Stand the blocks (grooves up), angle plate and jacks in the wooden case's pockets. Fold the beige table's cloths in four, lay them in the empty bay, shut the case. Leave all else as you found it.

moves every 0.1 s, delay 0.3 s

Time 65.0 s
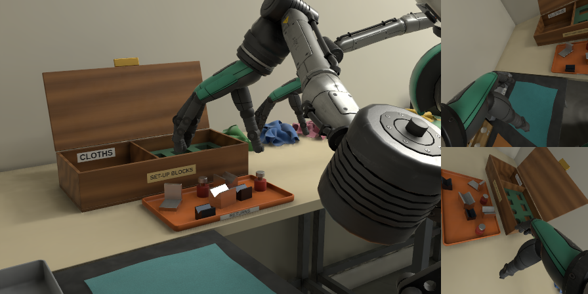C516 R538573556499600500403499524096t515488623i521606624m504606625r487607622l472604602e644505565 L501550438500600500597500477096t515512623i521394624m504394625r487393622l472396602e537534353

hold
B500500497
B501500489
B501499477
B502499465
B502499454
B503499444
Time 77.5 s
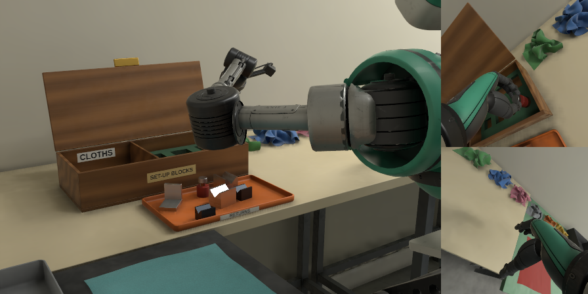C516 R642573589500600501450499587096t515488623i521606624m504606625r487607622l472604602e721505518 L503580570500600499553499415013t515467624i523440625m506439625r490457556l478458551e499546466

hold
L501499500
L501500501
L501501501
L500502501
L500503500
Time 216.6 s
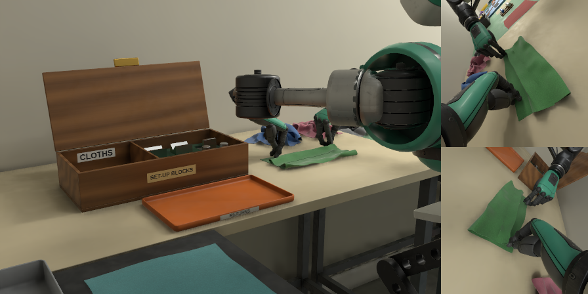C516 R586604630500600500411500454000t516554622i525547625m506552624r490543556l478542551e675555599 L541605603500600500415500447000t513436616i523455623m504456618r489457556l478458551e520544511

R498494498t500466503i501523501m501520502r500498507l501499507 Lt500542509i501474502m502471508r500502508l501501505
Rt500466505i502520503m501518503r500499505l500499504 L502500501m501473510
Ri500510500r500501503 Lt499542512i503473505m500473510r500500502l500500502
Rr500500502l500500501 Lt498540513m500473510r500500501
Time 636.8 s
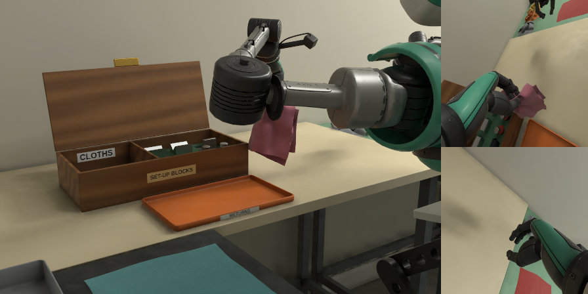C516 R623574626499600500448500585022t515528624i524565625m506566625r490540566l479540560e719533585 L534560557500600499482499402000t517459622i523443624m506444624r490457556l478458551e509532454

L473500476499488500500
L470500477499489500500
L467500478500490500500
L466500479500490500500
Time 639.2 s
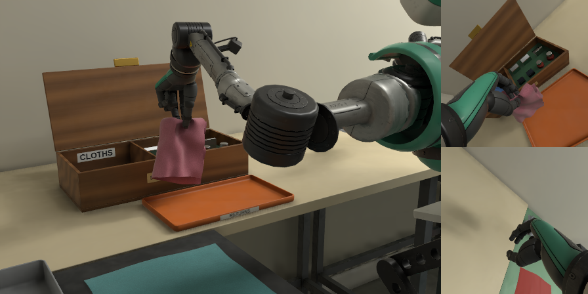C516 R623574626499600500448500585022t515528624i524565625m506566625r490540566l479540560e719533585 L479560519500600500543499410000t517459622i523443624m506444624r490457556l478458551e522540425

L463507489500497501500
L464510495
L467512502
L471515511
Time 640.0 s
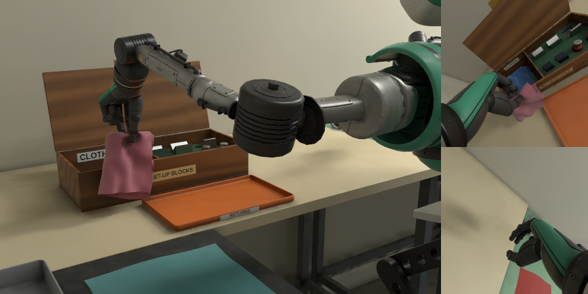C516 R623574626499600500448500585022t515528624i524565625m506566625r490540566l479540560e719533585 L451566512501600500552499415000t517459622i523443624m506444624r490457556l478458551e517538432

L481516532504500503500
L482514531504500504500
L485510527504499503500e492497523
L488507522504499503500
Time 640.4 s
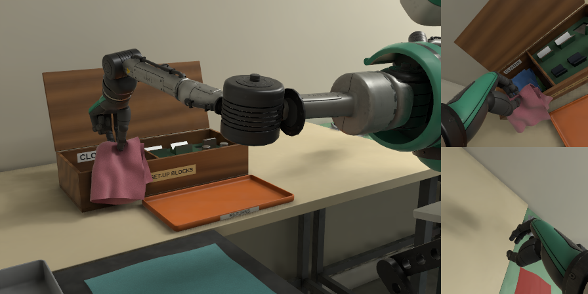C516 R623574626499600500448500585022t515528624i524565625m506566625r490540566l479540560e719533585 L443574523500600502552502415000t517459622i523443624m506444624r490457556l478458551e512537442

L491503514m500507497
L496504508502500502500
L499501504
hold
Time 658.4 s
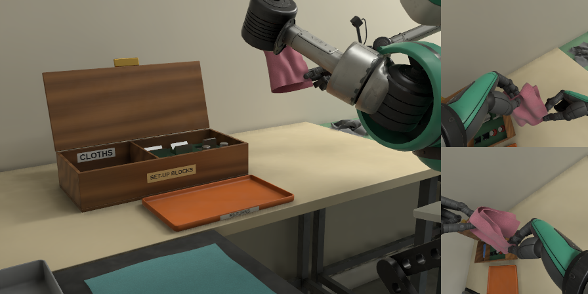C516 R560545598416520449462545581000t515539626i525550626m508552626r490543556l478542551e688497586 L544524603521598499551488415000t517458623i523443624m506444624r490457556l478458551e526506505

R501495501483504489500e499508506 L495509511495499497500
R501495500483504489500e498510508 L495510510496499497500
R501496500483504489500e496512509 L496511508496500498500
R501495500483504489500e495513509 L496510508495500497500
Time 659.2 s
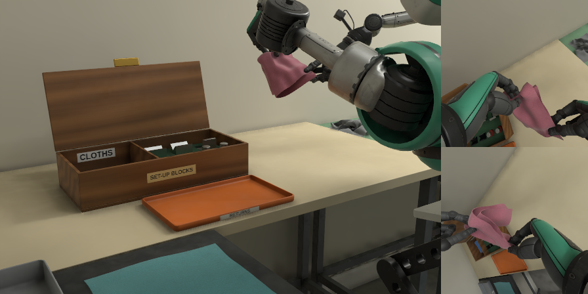C516 R561542598416521450491585551000t515539626i525550626m508552626r490543556l478542551e686501589 L540532611529595486550473418000t517458623i523443624m506444624r490457556l478458551e534508517

R500500498 Lt498517502i500488501m500487501r500502506l501502507
Lt499517501i500489501
Lt499509501r500500502l500501503
Lt500503500r500500502
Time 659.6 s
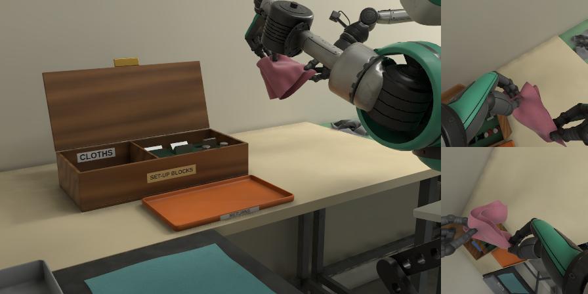C516 R561541599416521450499592539000t515539626i525550626m508552626r490543556l478542551e684504591 L539535613532593483549468419004t516460623i524441624m506441624r490459560l478460554e536510520

Lr500500502l500500501
Lr500500502
hold
hold
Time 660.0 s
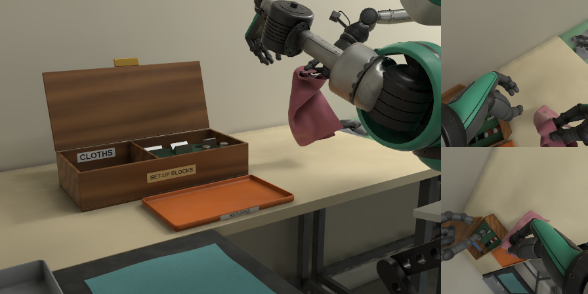C516 R561541598416521450499592539000t515539626i525550626m508552626r490543556l478542551e684504591 L539535612532593483549468419031t515476624i524430625m506430625r490460564l479461559e536510520

hold
R500499500499500499500 L499498499
R500499500497501498500e498505503 L499496499501500501500
R500498500494502496500 L498492498502500501500
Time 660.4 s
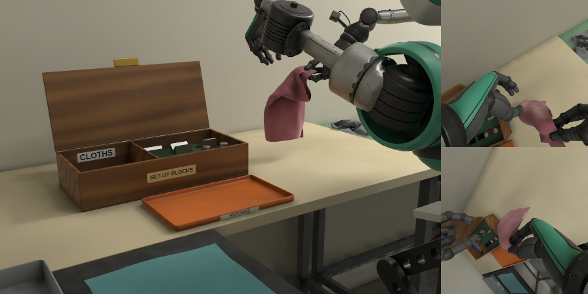C516 R561541598416521450499592540000t515539626i525550626m508552626r490543556l478542551e685504591 L539535612532593483549468419031t515476624i524430625m506430625r490460566l479461559e536510520

R501498500491502495500e495507504 L497489497504500502500
R501496499488503493500e492506504 L495485495505500502500
R501496500486503491500e490510506 L493483494506499502500
R500495500485504490500e488510506 L494481493507500502500
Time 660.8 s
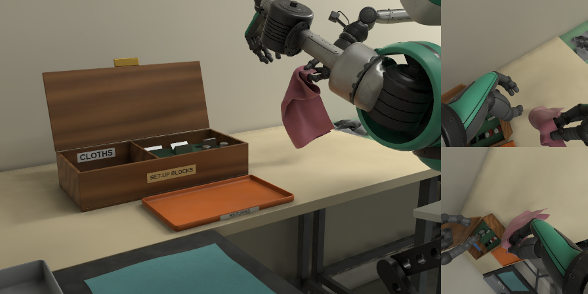C516 R561541599416521450502593536000t515539626i525550626m508552626r490543556l478542551e684505592 L539533612531594484550470419031t515476624i524430625m506430625r490460566l479461559e536509519

R501496500484504490500e487511506 L495482492507500503500
R501496500484504490500e488511505 L497484490506500503500
R501496501484504490500e486511505 L498486490507499502500
R501496501484504491500 L501488488507500502500
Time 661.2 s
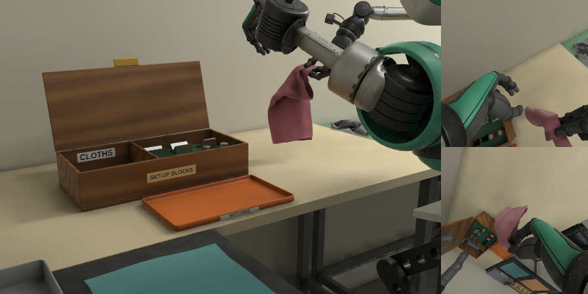C516 R562540599416521450514597518000t515539626i525550626m508552626r490543556l478542551e680508594 L537527611528596492551478417031t515476624i524430625m506430625r490460566l479461559e532507514

R500496500484504491500 L503491485507500502500
R500496500484504490500e484509503 L505492483506500502500
R500496500484504490500e484510503 L507494482506500502500
R501496500484504490500e486511503 L508496482506500502500
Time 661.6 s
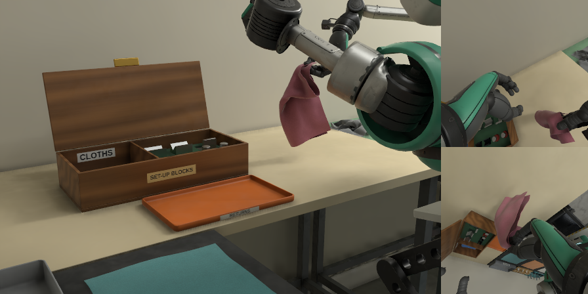C516 R562538599416522450528596494000t515539626i525550626m508552626r490543556l478542551e675512596 L536522607525597501552488415031t515476624i524430625m506430625r490460566l479461559e527505507

R501494500484504491500e487510503 L508496482507500503500
R501496500484504491500 L508495481507500503500
R501497500484503490500 L509497481506500502500
R500496501484504490500 L509495481506501502500
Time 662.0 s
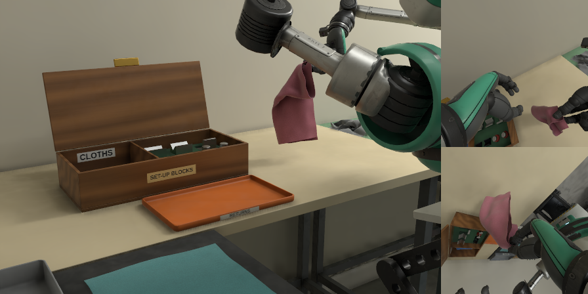C516 R562537599416522450540587472000t515539626i525550626m508552626r490543556l478542551e669516596 L538519600521597510552497415031t515476624i524430625m506430625r490460566l479461559e522506498

R500496501484504490500e487511500 L508497481506501502500
R501496500484504491500 L508496481507500502500e493502477
R501496500484504491500 L508496482507500502500e495500479
R501496500487503492500 L507496484505500502500
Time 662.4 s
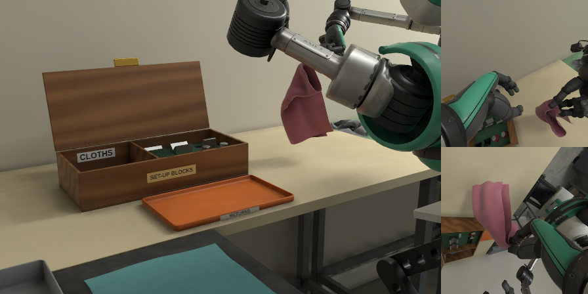C516 R563535599417522449549572451000t515539626i525550626m508552626r490543556l478542551e663518597 L541518593518596519552508415031t515476624i524430625m506430625r490460566l479461559e517507489

R501498500489502493500 L506498487504500502500
R501499500493502496500 L504499492
R500499500495502498500 L502499495502500500500
R500499500498501499500
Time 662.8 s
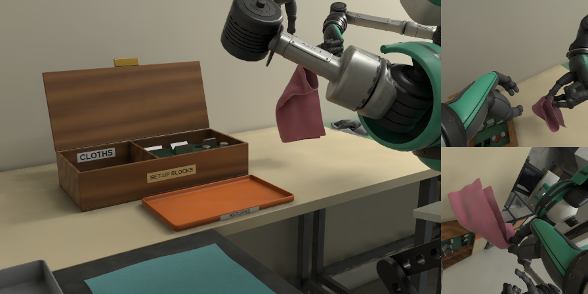C516 R563534599417522449554554435000t515539626i525550626m508552626r490543556l478542551e659522597 L544516587515595528551517416031t515476624i524430625m506430625r490460566l479461559e515508480

L501499499
hold
hold
hold
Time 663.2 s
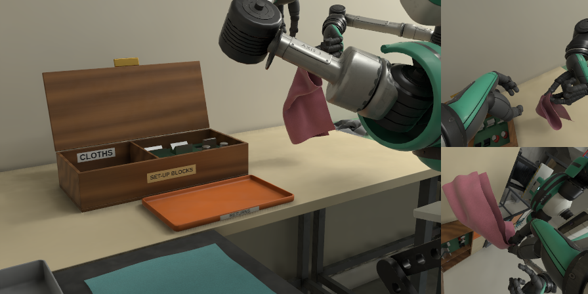C516 R563534600417522449555546430000t515539626i525550626m508552626r490543556l478542551e658523597 L545516584514594532551521417031t515476624i524430625m506430625r490460566l479461559e514508477

hold
hold
hold
hold
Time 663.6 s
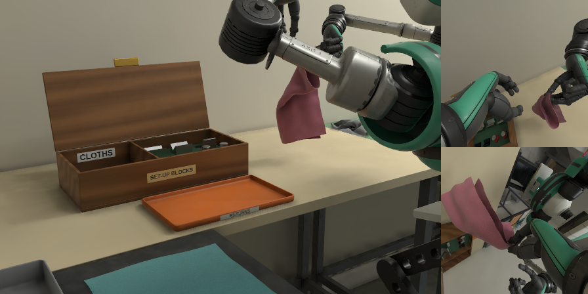C516 R563534599417522449555546430000t515539626i525550626m508552626r490543556l478542551e658523597 L545516584514594531551520417031t515476624i524430625m506430625r490460566l479461559e514508477

hold
hold
hold
hold
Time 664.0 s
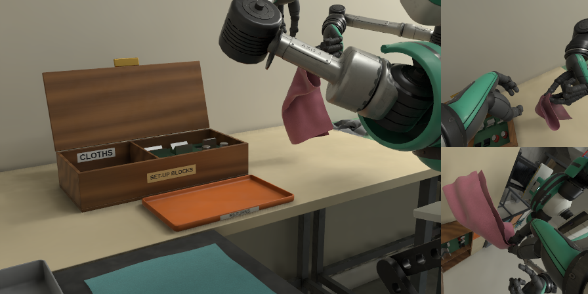C516 R563534599417522449555546430000t515539626i525550626m508552626r490543556l478542551e658523597 L545516584514594531551520417031t515476624i524430625m506430625r490460566l479461559e514508477

hold
hold
hold
hold
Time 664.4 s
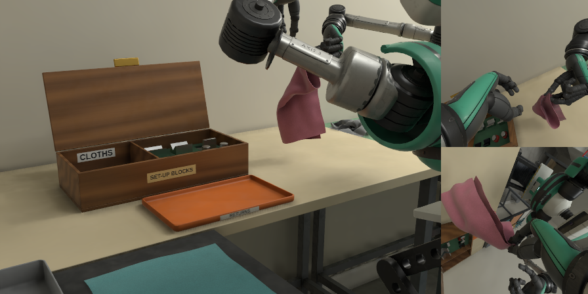C516 R563534599417522449555546430000t515539626i525550626m508552626r490543556l478542551e658523597 L545516584514594531551520417031t515476624i524430625m506430625r490460566l479461559e514508478

hold
hold
hold
hold
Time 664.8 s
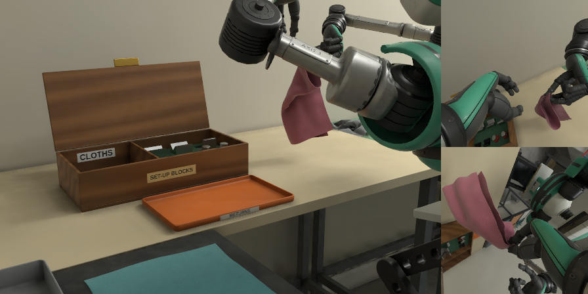C516 R563534599417522449555546430000t515539626i525550626m508552626r490543556l478542551e658523597 L545516584514594531551520417031t515476624i524430625m506430625r490460566l479461559e514508478

hold
hold
hold
hold
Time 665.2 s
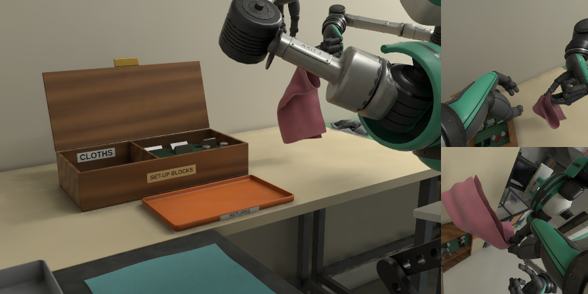C516 R563534599417522449555546430000t515539626i525550626m508552626r490543556l478542551e658523597 L545516584514594531551520417031t515476624i524430625m506430625r490460566l479461559e514508478

hold
hold
hold
hold
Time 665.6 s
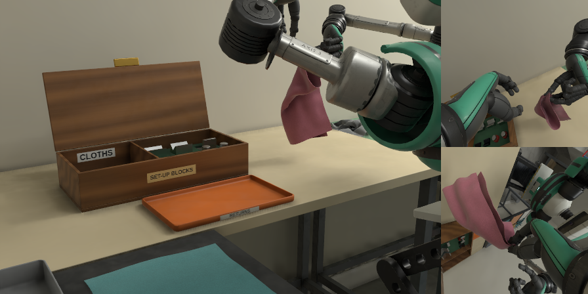C516 R563534599417522449555546430000t515539626i525550626m508552626r490543556l478542551e658523597 L545516584514594531551520417031t515476624i524430625m506430625r490460566l479461559e514508478

hold
hold
hold
hold
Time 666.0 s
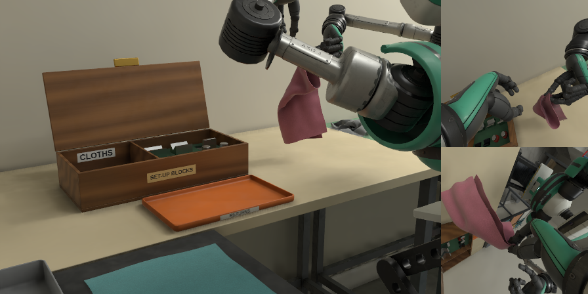C516 R563534599417522449555546430000t515539626i525550626m508552626r490543556l478542551e658523597 L545516584514594531551520417031t515476624i524430625m506430625r490460566l479461559e514508478

hold
hold
hold
hold
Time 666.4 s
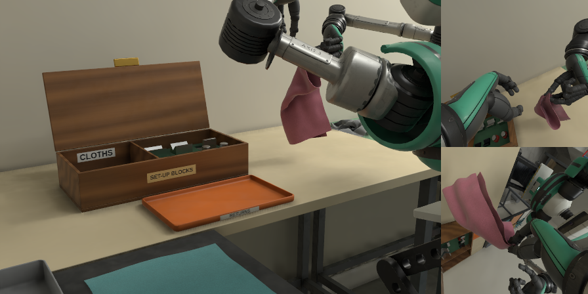C516 R563534599417522449555546430000t515539626i525550626m508552626r490543556l478542551e658523597 L545516584514594531551520417031t515476624i524430625m506430625r490460566l479461559e514508478

hold
Lt500502500i500498500m500498500
L501501499500498500500t500507500i500493500m500493500
L503502499501496499500t500511500i500489500m500489500
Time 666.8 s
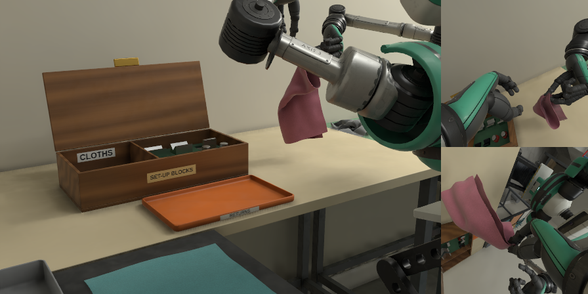C516 R563534599417522449555546430000t515539626i525550626m508552626r490543556l478542551e658523597 L545516584514594531551520417031t515476624i524430625m506430625r490460566l479461559e514508478

L504502499502494498500
L505502499502493497500
L506503499502491496500
L507504499503490496500t500501500
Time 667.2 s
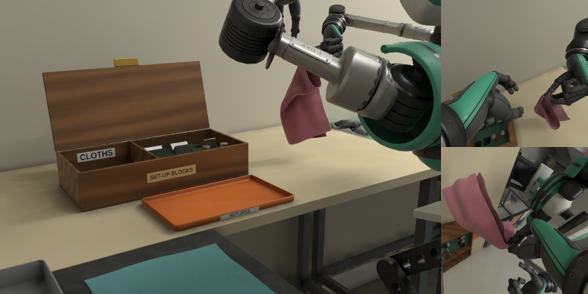C516 R563534599417522449555546430000t515539626i525550626m508552626r490543556l478542551e658523597 L545516584513594532553520418043t515482624i524424625m506424625r490460566l479461559e514508477

L508505499503489496500
L507504498503489496500
L507504498502490496500
L507504499503490496500
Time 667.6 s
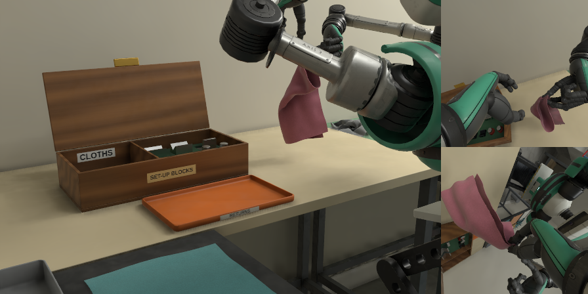C516 R563534599417522449555546430000t515539626i525550626m508552626r490543556l478542551e658523597 L548517584514592537564520426053t515487624i524419625m506419625r490460566l479461559e515508478

L507504499503490496500
L507504499503489496500
L507504498502489496500e505492505
L508504498502490496500
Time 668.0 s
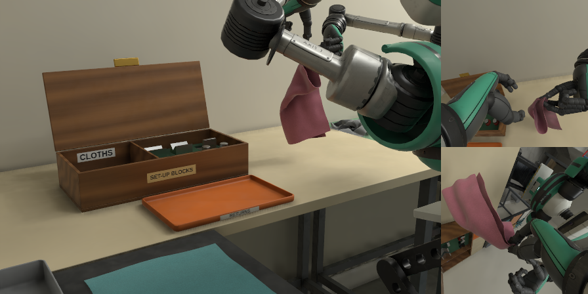C516 R563534599417522449555546430000t515539626i525550626m508552626r490543556l478542551e658523597 L550519584513589543575519437054t515488624i524419625m506419625r490460566l479461559e515506479

L508504499503490496500
L507504499503490496500
L507504499503489496500
L507504499502489496500
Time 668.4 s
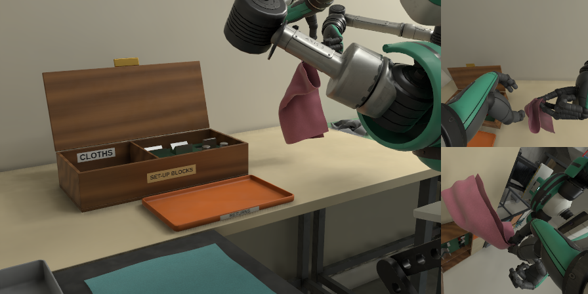C516 R563534599417522449555546430000t515539626i525550626m508552626r490543556l478542551e658523597 L553521583511587548584517449054t515488624i524419625m506419625r490460566l479461559e517504481

L507504499502489496500
L507504499503490496500
L507504499503490496500
L507504498503490496500
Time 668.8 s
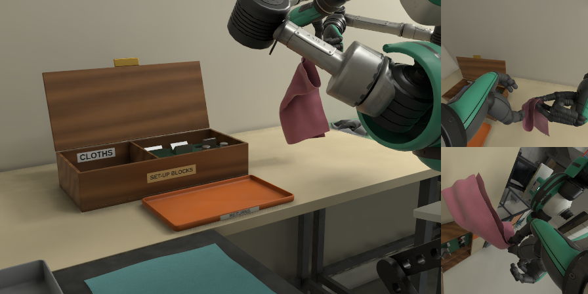C516 R563534599417522449555546430000t515539626i525550626m508552626r490543556l478542551e658523597 L556522583508584554592514463054t515488624i524419625m506419625r490460566l479461559e519502485

L508504498502489496500e509492510
L508505499502490496500
L508505500503490497500
L506505500503489497500
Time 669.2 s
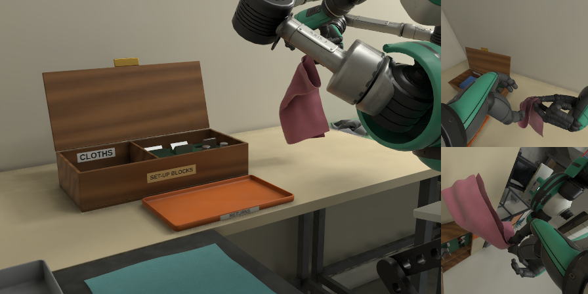C516 R563534599417522449555546430000t515539626i525550626m508552626r490543556l478542551e658523597 L558524583505581558597510477054t515488624i524419625m506419625r490460566l479461559e521500489

L506506500503489497500
L505507500503489497500
L505509501504490498500
L505509501504490499500
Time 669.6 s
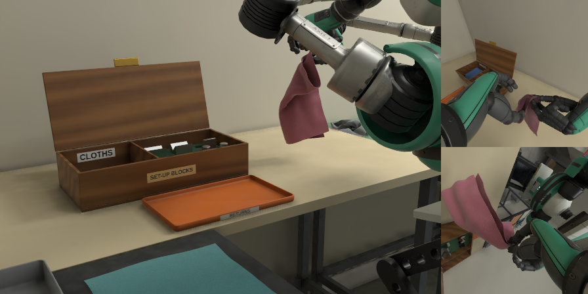C516 R563534599417522449555546430000t515539626i525550626m508552626r490543556l478542551e658523597 L561526583500579562599506492054t515488624i524419625m506419625r490460566l479461559e524498493

L505509501504489499500e511495513
L505509501504489499500e513492511
L505509502504490499500e513493511
L504508501503491499500
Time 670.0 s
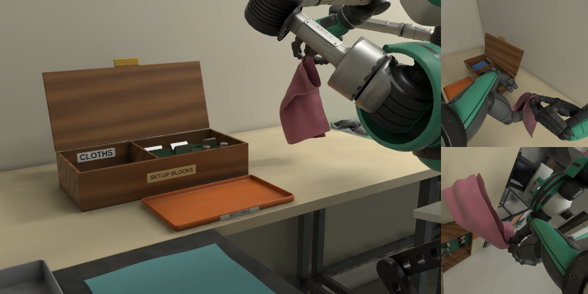C516 R563534599417522449555546430000t515539626i525550626m508552626r490543556l478542551e658523597 L562529583493575566600503507054t515488624i524419625m506419625r490460566l479461559e528497499

L503505501502492499500
L502504500502495499500
L501503500501497500500e500507508
hold
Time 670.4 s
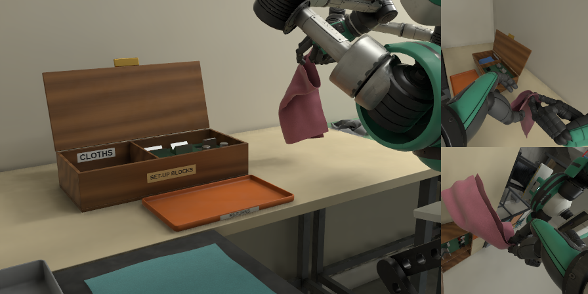C516 R563534599417522449555546430000t515539626i525550626m508552626r490543556l478542551e658523597 L564532584485572568598501521054t515488624i524419625m506419625r490460566l479461559e532495503

hold
hold
hold
hold
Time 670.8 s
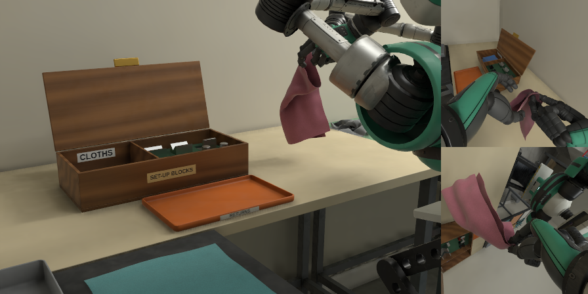C516 R563534599417522449555546430000t515539626i525550626m508552626r490543556l478542551e658523597 L564534584481571568596500526054t515488624i524419625m506419625r490460566l479461559e533497506

hold
hold
L500501501
L500502502
L499503503
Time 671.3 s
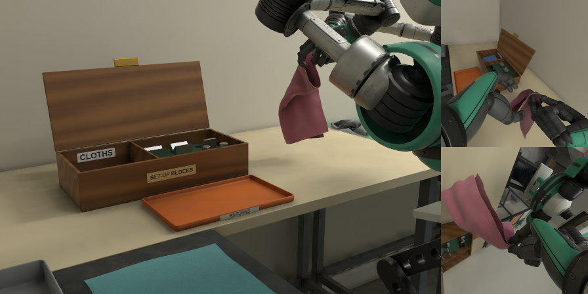C516 R563534599417522449555546430000t515539626i525550626m508552626r490543556l478542551e658523597 L564534584481571568596500526054t515488624i524419625m506419625r490460566l479461559e533497506

L499503503
L498504503
L498504503
L498504503
